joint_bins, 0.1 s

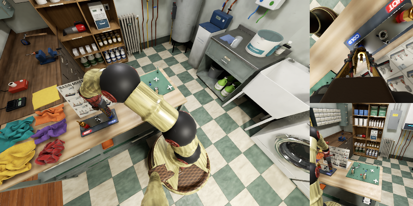R joints -39 23 27 83 0 47 -108, 509 394 103, 0 0 -100, 54 84 0, 25. Torso joints 245. Base. Camera 40 172 860, 46 -19 -87, -38 -93 1

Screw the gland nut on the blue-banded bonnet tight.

128 128 128 127 128 129 173 30 128 128 128 128
